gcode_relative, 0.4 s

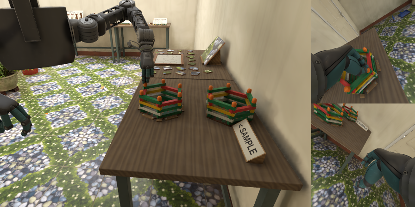R 564 -61 952, 0 0 -100, 51 86 0, 61, tips 15 9 125, 23 84 125, 7 84 125, -10 40 66. L 316 454 923, 1 0 -100, -96 28 -1, 0, tips 16 -41 124, 25 -50 126, 6 -48 124, -10 -41 61. Base. Camera 1148 126 1280, -80 37 -48, 42 91 -1

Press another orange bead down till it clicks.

T2 G91 G1 X25.6 Y-15.8 Z39.3
T2 M100 (thumb) 0.4 -0.9 -0.7
T2 M100 (index) 0.1 -1.7 0.2
M100 (base) 0.2 -0.1 0.0
